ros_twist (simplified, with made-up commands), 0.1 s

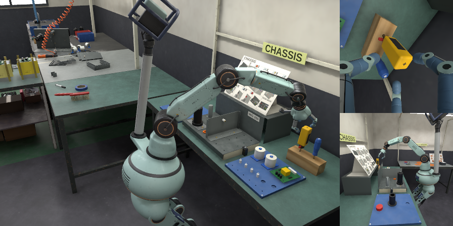R 646 -270 238, 49 6 -87, 86 8 50, 66, tips 0 -41 147, 35 21 147, -35 21 146. Base. Camera -565 -1111 961, 40 80 -45, 90 -45 0

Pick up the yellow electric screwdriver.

twist: {linear: {x: 0.000, y: 0.000, z: 0.000}, angular: {x: 0.00, y: 0.00, z: 0.00}}
gripper: {position: 0.066}
thumb: {thumb_x: 0.000, thumb_y: 0.000, thumb_z: 0.000}
index: {index_x: 0.000, index_y: 0.000, index_z: 0.000}
middle: {middle_x: 0.000, middle_y: 0.000, middle_z: 0.000}
cmd_vel: {linear: {x: 0.000, y: 0.000}, angular: {z: 0.00}}
